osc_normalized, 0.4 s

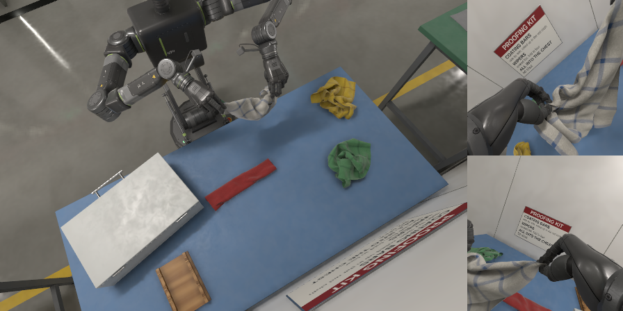R 560 2 1217, 51 39 -77, 80 11 59, 0, tips 12 37 125, 25 44 123, 6 50 126, -10 43 56, -22 41 51. L 544 230 1133, 24 -3 -97, -96 12 -25, 0, tips 19 -45 122, 25 -58 125, 6 -53 123, -10 -43 56, -22 -42 51. Base. Camera 1054 -152 2019, -36 12 -92, 46 88 -6

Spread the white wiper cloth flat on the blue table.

[0.002, 0.020, 0.051, -0.026, -0.038, -0.001, 1.00, 0.000, 0.000, 0.000, 0.000, 0.000, 0.000, 0.000, 0.000, 0.000, 0.000, 0.000, 0.000, 0.000, 0.000, 0.000, -0.001, -0.032, -0.034, -0.037, 0.029, 0.000, 0.94, -0.023, 0.189, 0.070, 0.015, -0.122, 0.030, 0.003, -0.116, 0.036, 0.003, 0.003, 0.021, 0.004, 0.006, 0.019, 0.000, 0.000, 0.000]
